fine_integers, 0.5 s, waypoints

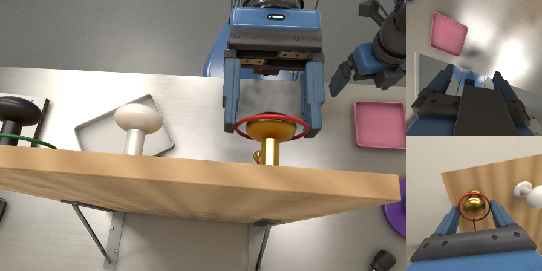R 689 -216 475, 98 -19 1, -19 -98 2, 72. L 531 40 181, 0 0 -100, 0 -100 0, 94. Camera 794 -278 769, -32 -3 -95, 11 99 -7
68860,-21614,47524,21009,-1840,21197,7150,53072,3972,18132,-31414,0,4,9400

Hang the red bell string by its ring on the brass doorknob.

71593,-22196,45594,21008,-1842,21198,6162,53052,3982,18137,-31415,0,2,9400
